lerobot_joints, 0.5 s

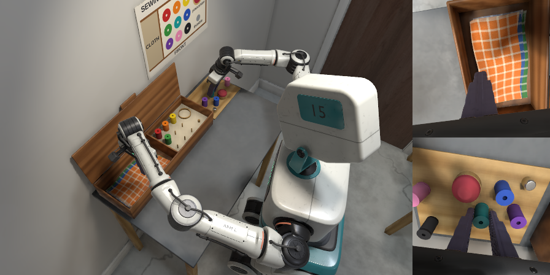R joints 106 71 -102 93 -93 81 -145, 515 -456 46, 25 -6 -97, 24 97 0, 28. L joints 104 8 -89 45 99 -102 -65, 591 95 131, 0 0 -100, 97 -24 0, 0. Torso joints 204. Base. Camera 200 529 1107, 19 -55 -81, -94 -34 1
{"right_j1.pos": 106.1, "right_j2.pos": 71.4, "right_j3.pos": -101.7, "right_j4.pos": 92.7, "right_j5.pos": -93.2, "right_j6.pos": 81.0, "right_j7.pos": -145.0, "right_grip.pos": 22, "left_j1.pos": 104.4, "left_j2.pos": 7.6, "left_j3.pos": -89.4, "left_j4.pos": 45.2, "left_j5.pos": 98.6, "left_j6.pos": -101.8, "left_j7.pos": -65.0, "left_grip.pos": 0, "t1.pos": 204.2, "forward.pos": 0.0, "left.pos": 0.0, "turn_left.pos": 0.0}

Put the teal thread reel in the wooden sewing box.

{"right_j1.pos": 111.2, "right_j2.pos": 69.6, "right_j3.pos": -99.3, "right_j4.pos": 90.3, "right_j5.pos": -90.9, "right_j6.pos": 88.2, "right_j7.pos": -146.2, "right_grip.pos": 20, "left_j1.pos": 104.4, "left_j2.pos": 7.6, "left_j3.pos": -89.4, "left_j4.pos": 45.2, "left_j5.pos": 98.6, "left_j6.pos": -101.9, "left_j7.pos": -65.1, "left_grip.pos": 0, "t1.pos": 203.9, "forward.pos": 0.0, "left.pos": 0.0, "turn_left.pos": 0.0}
